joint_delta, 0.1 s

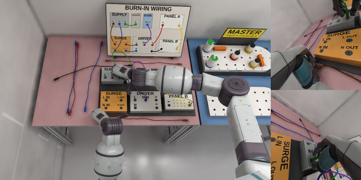R joints 85 27 -94 88 35 -45 41, 804 41 77, 27 -8 -96, 76 63 16, 21, tips 22 38 153, 34 79 154, 9 79 154. L joints 15 12 -14 119 -15 -94 43, 575 212 -5, -1 1 -100, -85 -52 0, 0, tips 24 -44 133, 27 -71 135, 9 -56 79. Torso joints 552. Base. Camera 216 198 1201, 38 -18 -91, -28 -96 7

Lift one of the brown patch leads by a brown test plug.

R530501487465658543429493t500504499i499498499m500498499 L501500500500500499500500t500497498i500504498m500500500 B500500500
